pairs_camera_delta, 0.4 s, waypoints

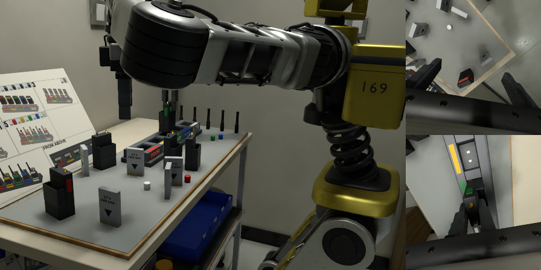R -109 -95 1126, -4 96 28, -93 -13 34, 19. L -151 -57 672, -4 96 28, 18 28 -94, 110. Base. Camera 1180, 4 -96 -28

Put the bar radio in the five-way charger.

R: position x=+0 y=+10 z=+4 grip=-19 | base forward=+0 left=+0 turn_left=+0.0
